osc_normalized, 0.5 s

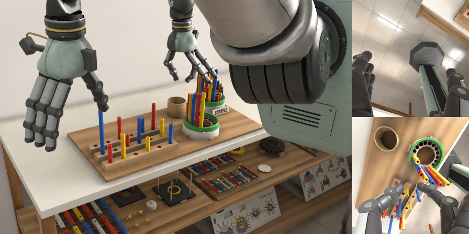R 491 -276 201, -7 0 -100, -100 -7 7, 22, tips 0 -20 144, 23 102 129, 0 19 146, -23 100 131. L 389 290 324, 0 0 -100, 0 -100 0, 126, tips 0 76 145, 23 -74 147, 0 -74 147, -23 -74 147. Base. Camera -40 701 633, 43 -78 -46, -86 -51 5

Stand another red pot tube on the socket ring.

[0.270, 0.430, -0.230, -0.007, 0.010, -0.135, 0.65, 0.000, 0.000, 0.000, 0.000, 0.000, 0.000, 0.000, 0.000, 0.000, 0.000, 0.013, -0.008, 0.002, 0.004, -0.002, 0.000, 0.000, 0.000, -1.00, 0.000, 0.000, 0.000, 0.000, 0.000, 0.000, 0.000, 0.000, 0.000, 0.000, 0.000, 0.000, 0.000, 0.000, 0.000]
